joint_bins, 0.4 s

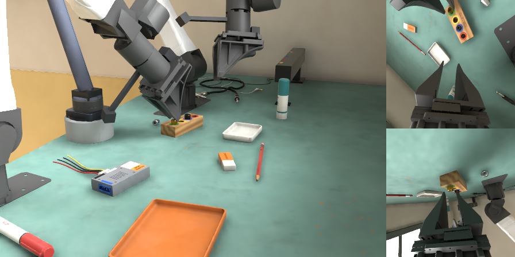R joints 80 4 128 5 99 8, 152 88 45, 27 65 -71, -92 38 -1, 24. L joints 1 -32 133 68 68 40, 200 210 117, 17 -37 -91, -57 72 -40, 30. Camera 612 -673 313, -45 84 -32, 88 47 0

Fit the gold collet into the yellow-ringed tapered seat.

128 132 130 122 128 129 82 128 128 128 128 128 128 103
